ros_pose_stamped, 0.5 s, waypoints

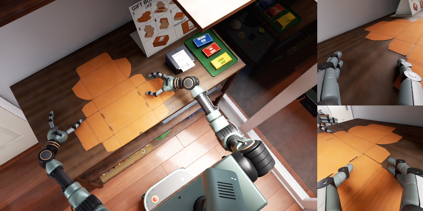R 645 -188 883, 63 64 -44, 71 -71 -2, 80, tips 0 -49 145, 12 48 147, -12 49 147. L 726 271 885, 70 -61 -37, -70 -69 -19, 126, tips 0 74 146, 12 -73 147, -12 -73 147. Base. Camera 158 93 2089, 28 -20 -94, -56 -83 1
right_pose: {position: {x: 0.6450, y: -0.1884, z: 0.8830}, orientation: {x: -0.786, y: -0.319, z: -0.485, w: 0.212}}
right_gripper: {position: 0.0804}
right_thumb: {thumb_x: 0.0000, thumb_y: -0.0491, thumb_z: 0.1454}
right_index: {index_x: 0.0115, index_y: 0.0477, index_z: 0.1466}
right_middle: {middle_x: -0.0115, middle_y: 0.0492, middle_z: 0.1465}
left_pose: {position: {x: 0.7262, y: 0.2707, z: 0.8852}, orientation: {x: 0.742, y: -0.368, z: 0.542, w: 0.143}}
left_gripper: {position: 0.1261}
left_thumb: {thumb_x: 0.0000, thumb_y: 0.0736, thumb_z: 0.1459}
left_index: {index_x: 0.0115, index_y: -0.0734, index_z: 0.1470}
left_middle: {middle_x: -0.0115, middle_y: -0.0734, middle_z: 0.1470}
base: {forward: 0.0000, left: 0.0000, turn_left: 0.000}

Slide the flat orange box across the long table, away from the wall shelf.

right_pose: {position: {x: 0.5582, y: -0.1912, z: 0.8822}, orientation: {x: -0.755, y: -0.385, z: -0.466, w: 0.256}}
right_gripper: {position: 0.0797}
right_thumb: {thumb_x: 0.0000, thumb_y: -0.0489, thumb_z: 0.1451}
right_index: {index_x: 0.0115, index_y: 0.0481, index_z: 0.1466}
right_middle: {middle_x: -0.0115, middle_y: 0.0481, middle_z: 0.1466}
left_pose: {position: {x: 0.6554, y: 0.2616, z: 0.8832}, orientation: {x: 0.695, y: -0.452, z: 0.522, w: 0.199}}
left_thumb: {thumb_x: 0.0000, thumb_y: 0.0765, thumb_z: 0.1450}
left_index: {index_x: 0.0115, index_y: -0.0737, index_z: 0.1469}
left_middle: {middle_x: -0.0115, middle_y: -0.0737, middle_z: 0.1469}
base: {forward: 0.0000, left: -0.0003, turn_left: 0.000}
